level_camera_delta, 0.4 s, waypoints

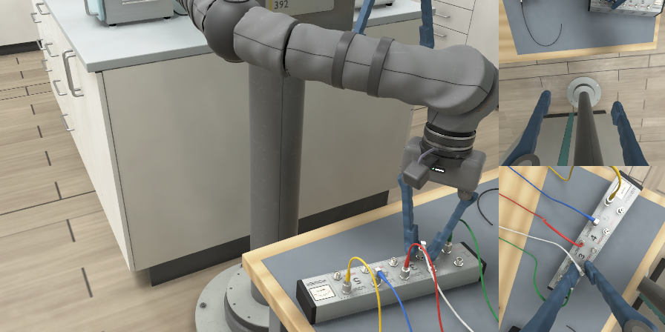R 251 490 575, -5 100 -7, -86 0 51, 10. L 251 284 883, 0 100 0, -98 0 -21, 124. Camera 546, 0 52 86, 100 1 0

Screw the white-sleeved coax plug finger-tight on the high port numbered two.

R501500500500500500510 L500500500
